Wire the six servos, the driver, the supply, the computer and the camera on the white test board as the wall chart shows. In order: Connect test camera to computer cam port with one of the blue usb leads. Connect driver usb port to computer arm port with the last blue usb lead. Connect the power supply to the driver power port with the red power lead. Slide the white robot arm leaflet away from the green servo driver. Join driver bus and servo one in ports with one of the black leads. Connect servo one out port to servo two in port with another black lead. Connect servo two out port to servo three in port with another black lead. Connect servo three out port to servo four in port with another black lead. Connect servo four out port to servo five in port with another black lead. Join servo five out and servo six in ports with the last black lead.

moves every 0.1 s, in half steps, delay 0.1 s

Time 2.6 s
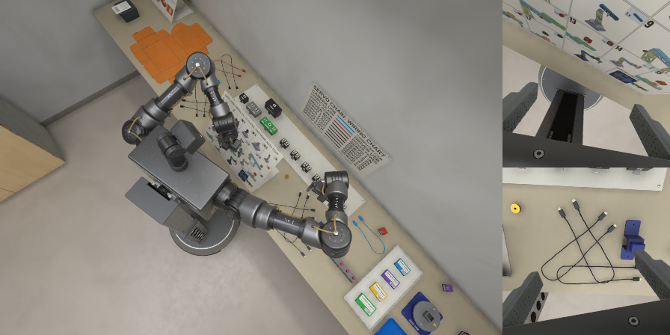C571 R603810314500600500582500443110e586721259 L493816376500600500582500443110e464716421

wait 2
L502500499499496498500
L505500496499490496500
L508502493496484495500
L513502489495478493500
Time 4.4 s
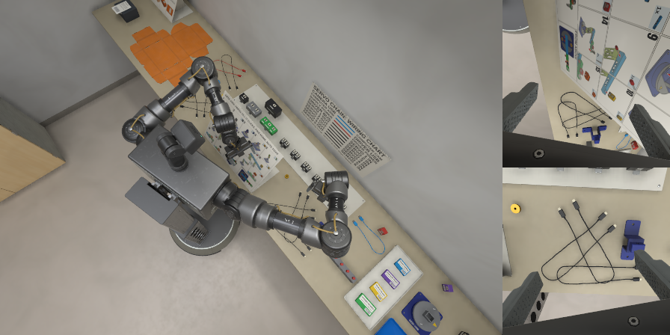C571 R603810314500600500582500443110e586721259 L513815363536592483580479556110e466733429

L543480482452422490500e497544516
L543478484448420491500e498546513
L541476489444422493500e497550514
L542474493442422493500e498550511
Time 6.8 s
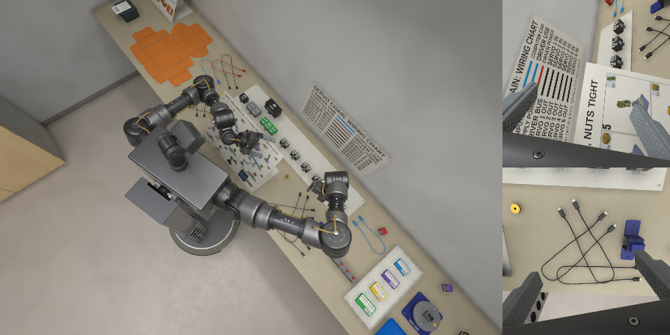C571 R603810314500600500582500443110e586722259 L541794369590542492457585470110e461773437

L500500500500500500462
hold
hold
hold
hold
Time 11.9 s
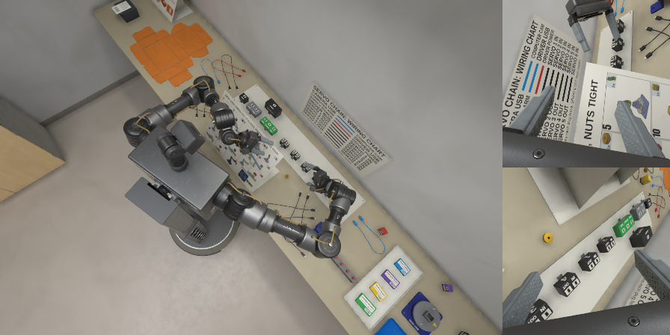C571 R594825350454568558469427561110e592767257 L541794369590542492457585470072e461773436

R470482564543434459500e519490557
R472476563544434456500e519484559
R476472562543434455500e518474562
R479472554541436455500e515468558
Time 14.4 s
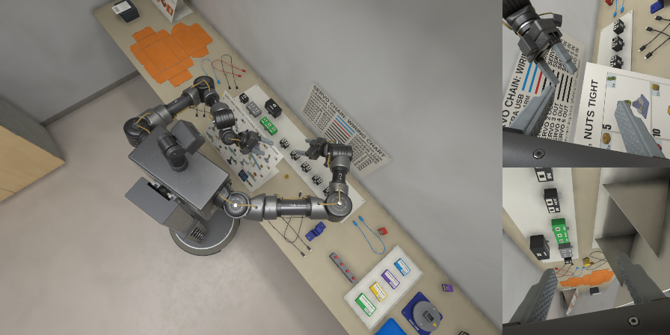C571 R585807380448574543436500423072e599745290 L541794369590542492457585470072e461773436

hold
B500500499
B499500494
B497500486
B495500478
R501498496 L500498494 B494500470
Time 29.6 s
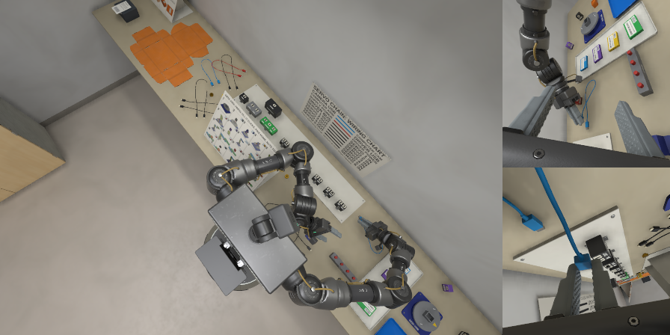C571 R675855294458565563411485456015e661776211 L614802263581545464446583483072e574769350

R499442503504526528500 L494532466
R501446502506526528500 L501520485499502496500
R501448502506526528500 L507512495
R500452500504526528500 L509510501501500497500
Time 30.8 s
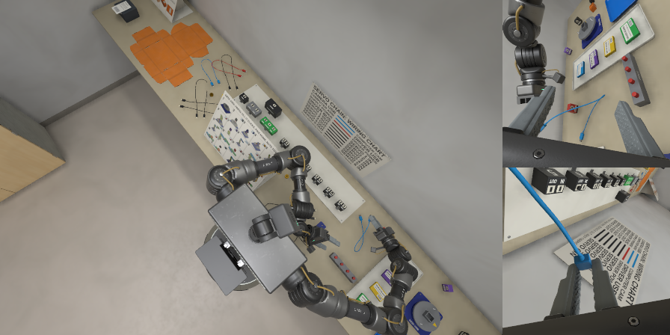C571 R676827295471536589424435502015e654781185 L617812257584540463451586483068e571777352

R503476501506526530500 L520504514501500496500
R503478501506528528500 L523506517502500495500
R502480499506528528500 L527506522502500493500
R502482499506528528500 L533506526501500491500
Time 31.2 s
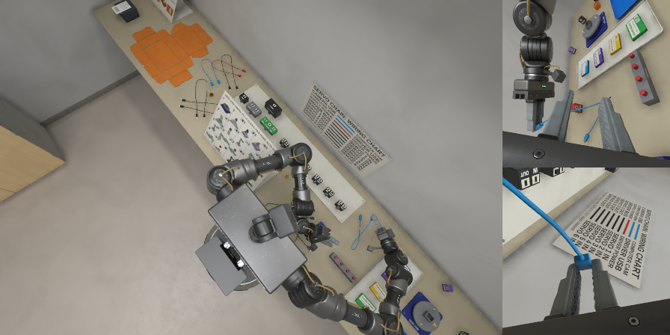C571 R677822295482528594441420512015e651784178 L621814259585538463454587483031e571772354

R502484499508526527500 L540504534503498490500e501468508
R503486501508526527500 L547502542504498488500
R504488499508528529500 L557502552503498486500
R504490499508528527500 L564502560505498485500e482518532
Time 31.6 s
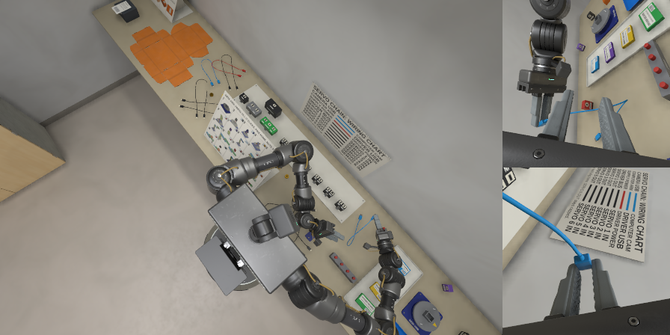C571 R677819295496521598460410518015e647787173 L629815266588533465460590485031e571766356

R502492499510528526500 L569500567507498485500
R503492501510528526500 L568500571507498483500
R502494499511528526500 L566496572507498483500e492498518
R504494499511528526500 L566496570507498483500e491500516
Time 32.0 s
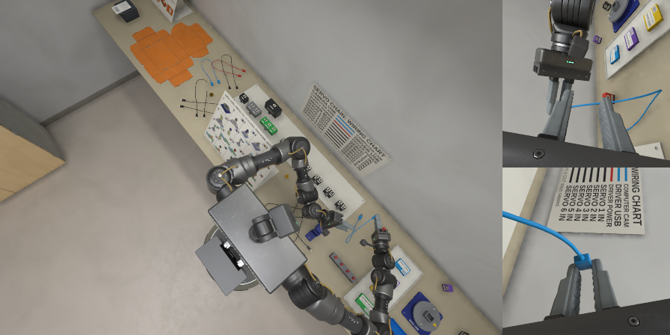C571 R678817294512516598482403518015e645789170 L643815279591525467470595488031e568769362

R501496497511528526500e492512496 L568492569507498483500e487516517
R502498499511526524500 L566494563507498485500e483532519
R502498499509524520500 L561496550506496487500e494526502
R503500501510520516500 L555498533505498492500
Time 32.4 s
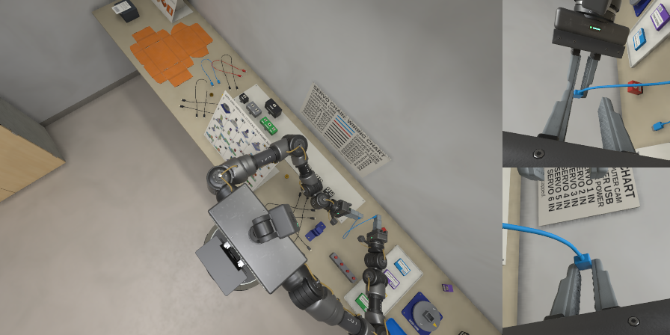C571 R679816294528512595503401512015e643791169 L657814293594516469481598493031e566771365

R502498499509516512500 L543500512502500495500
R501500497505510509500 L530500502
R500498500502506506500 L514502497
R498498501501502502500
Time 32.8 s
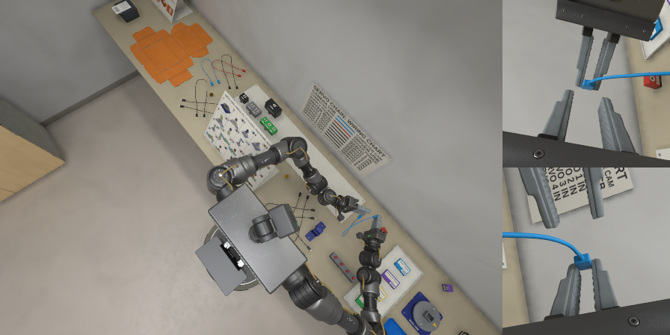C571 R679816294538510592513401506015e641794169 L666814297595512470486599495031e567774363

hold
R500500500
hold
L506500498
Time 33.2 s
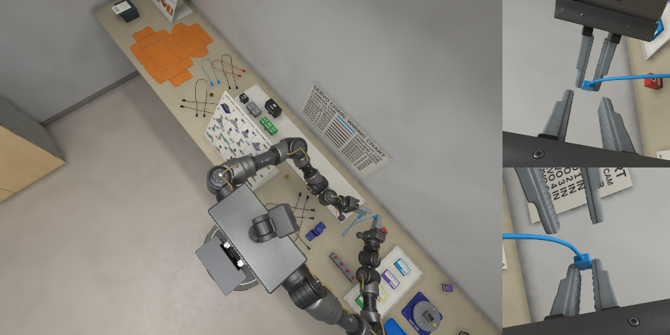C571 R679816294538510592514401505015e641795169 L666814297595512470486599495031e567774363

L516504496
L523506494
L527506492
L526504490
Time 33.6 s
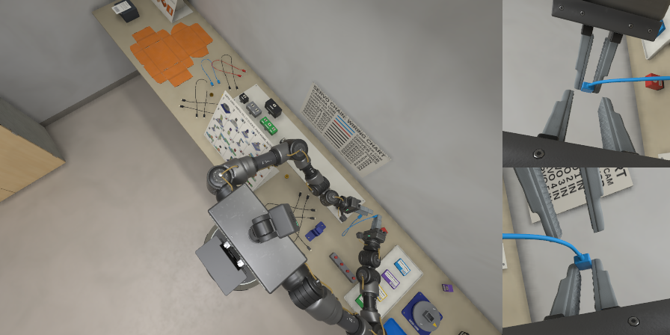C571 R679816294538510592514401505015e641795169 L669815296595512471486599495031e568775361

L523504492
L517502494
L513502495
L510500498
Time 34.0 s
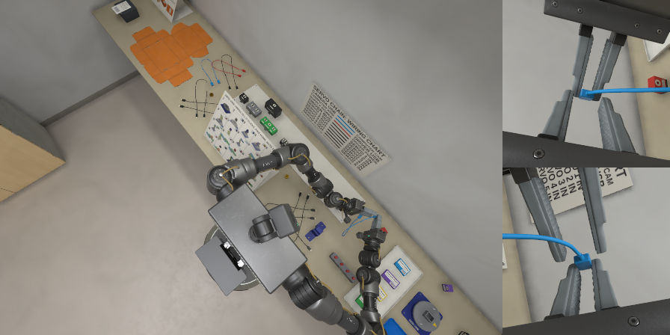C571 R679816294538510592514401505015e641795169 L674815294595512470486599495031e569777357

hold
L500500500
hold
L498500501500500500469
hold
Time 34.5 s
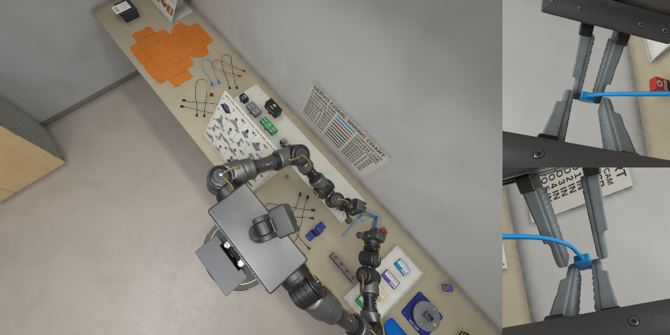C571 R679816294538510592514401505015e641795169 L675816294595512470486599495031e570777355

hold
hold
hold
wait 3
R498500501500500500514
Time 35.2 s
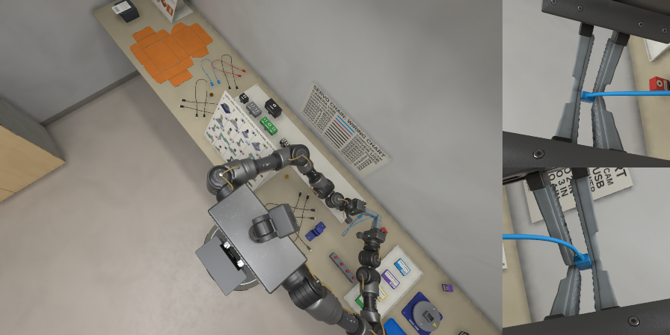C571 R679816294538510592514401505015e641795169 L675816294595512470486599495015e570777356

R498500501500500500512
hold
hold
R495498487 L491500503
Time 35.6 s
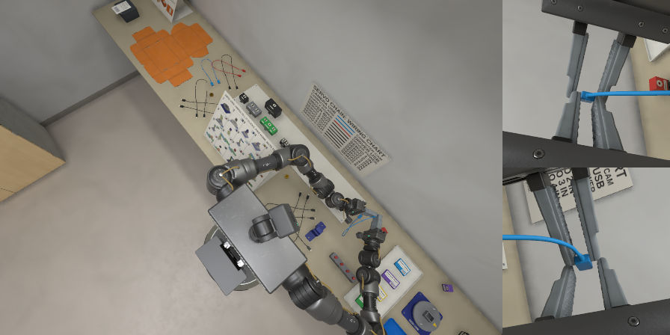C571 R679816294538510592514401505027e641795169 L675816294595512470486599495015e570777356

R486496467 L474498511499498503500e493488522
R479500452495498493500 L468502524497496510500e489480534
R480512456486496486500 L474508539493494517500e485476540
R485526471477492478500 L485518548490494525500
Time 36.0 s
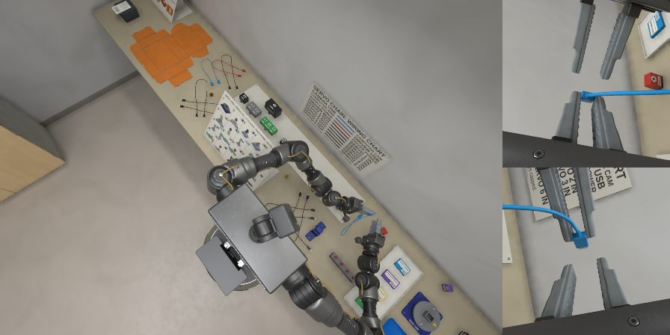C571 R676816287538511592512401507027e640791165 L671816297595516472482598493015e568775359

R497536491474492475500 L499524551487494530500
R502542506471492474500 L507528549488492532500
R503540509471492472500 L507526544488492532500
R503538509471490472500 L501526538486492533500
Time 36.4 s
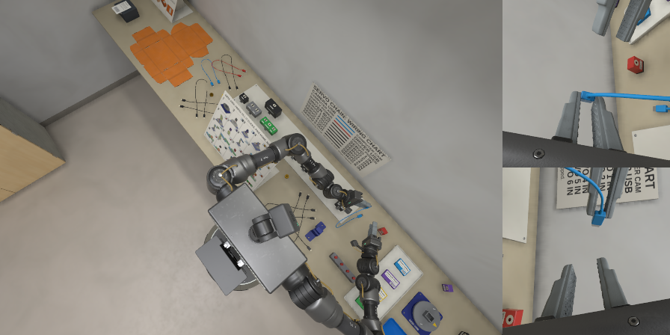C571 R676823286536522591493404526027e640789163 L671821307591532475463591484015e565772366

R503538508471492474500 L498524537486492533500
R503538508471492474500 L494524536486490531500
R505538507471492474500 L490524531486490531500
R505538507473492473500 L486526526486492531500e501488502
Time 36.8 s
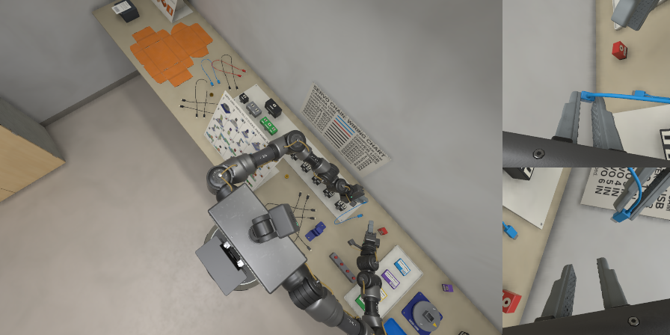C571 R676831287536533587474414543027e641790166 L670826315584549476446579472015e565770368

R505538507473492473500 L482526521485492529500e501486502
R503538508471492474540 L476526517485492529500
R505536507471492474540 L469526513485492529500
R505538507471492474540 L465524510483492530500
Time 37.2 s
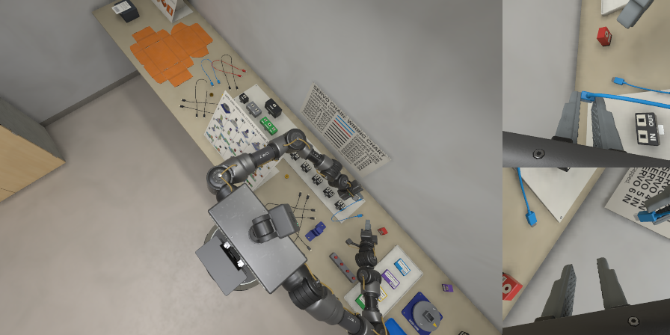C571 R677839289538542582456430556027e643792170 L666831319574563474433563461015e564768369

R505538507471492474540 L460526506483492530500
R505536507471492474530 L456526501483492530500
R506536506471492474500 L451526499483492530500
R505538507473492473500 L447524494480492528500
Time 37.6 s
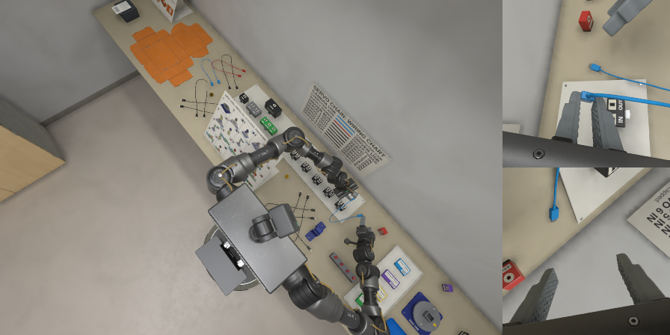C571 R679847290542551575441452565072e644795174 L658837320562573470425543450015e563768370

R505538507473492473500 L443524491480492528500
R505536507471492474500e508512529 L441526490480492526500
R506534506471492474500 L438526486480494526500
R505532507474492475500 L441524485482494526500e485508516
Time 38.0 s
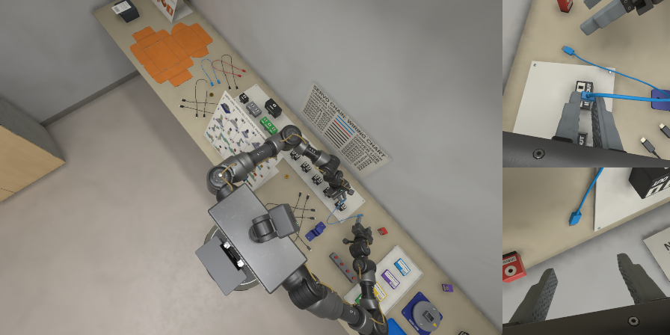C571 R680854291548556568430477568072e645799180 L646842318549579463422521441015e561770373

R504530505477494478500 L449518489485494523500
R503522503483496483500 L460516489487496517500
R503514501487496488500 L469510490490496512500
R500510500 L482506496494498506500
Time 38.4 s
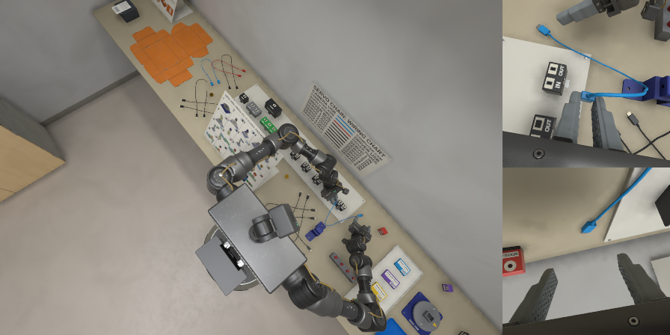C571 R681860292553558562426497567072e646802185 L636846315539581456423503437015e558773376

R500504500497500497500
L497502499
L499500498
hold
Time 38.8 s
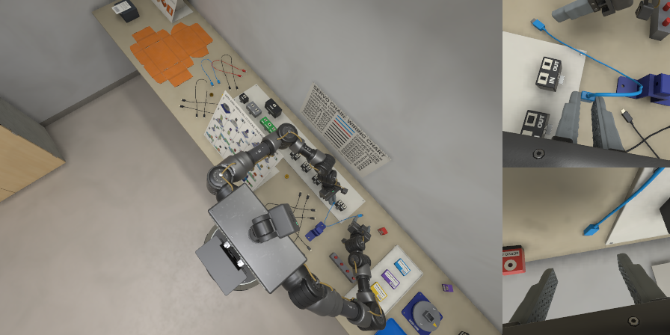C571 R681861292554559560425500567072e646803186 L635846315538581455423500436015e557774377

hold
R507494514501506497500
R515488529502516495500
R517482541502526495500
R518482543501532496500
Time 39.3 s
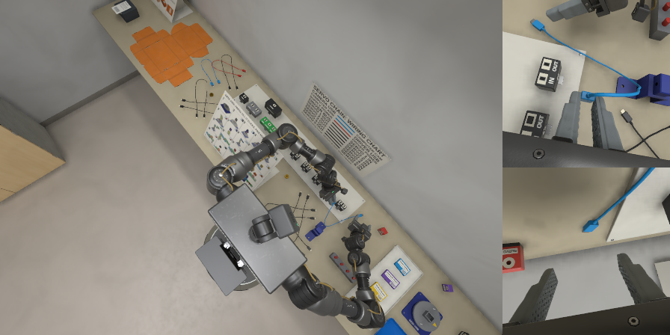C571 R682860295558557558429501570072e646804189 L635846315538581455423500436015e557774377

R513488536500536500500
R504496524498536505500
R494504513497534510500
R489510506496534512500
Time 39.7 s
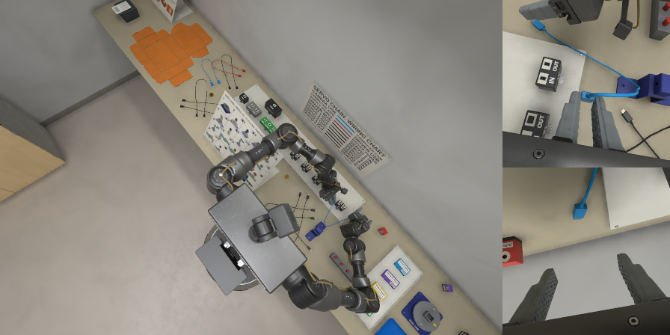C571 R685857302570557543447501585072e645811202 L635846315538581455423500436015e557774377

R482516502493532517500
R476518498492530520500
R475522494492524520500
R476520494495518517500
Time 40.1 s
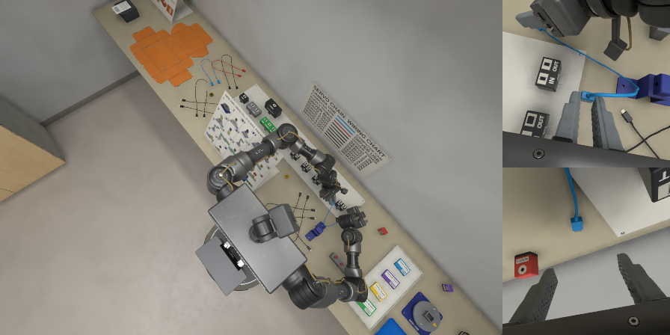C571 R681860303570567525467499594072e638821211 L635846315538581455423500436015e557774377

R481516494496514512500
R486510497497510510500
R493504498
hold
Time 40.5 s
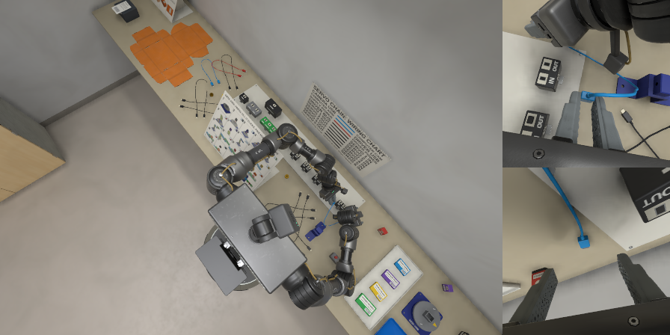C571 R678863301565574516477500597072e630829217 L635846315538581455423500436015e557774377

hold
hold
R510506503500500500461
R519514506
